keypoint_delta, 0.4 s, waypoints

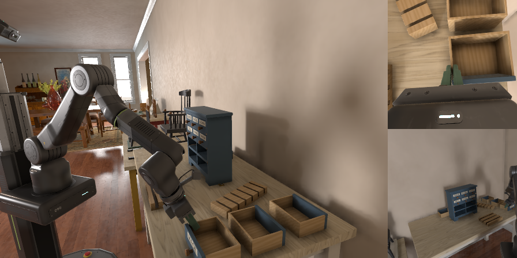R -17 428 573, 43 89 16, 35 0 -94, 5. Base. Camera 1252, -1 21 98, 100 4 0

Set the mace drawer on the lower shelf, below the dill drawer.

R497468514501500496498500504
